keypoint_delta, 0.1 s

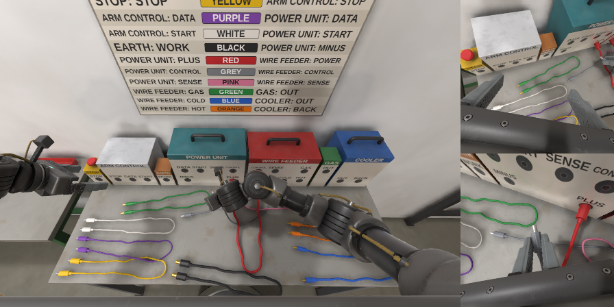R -52 698 346, -28 87 41, 83 0 55, 15. L -416 504 314, 28 82 50, 88 0 -48, 110. Base. Head 0 51. Camera 819, 0 78 62, 100 0 0

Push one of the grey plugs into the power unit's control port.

R507493507531500523509500499 L500500500 E500500
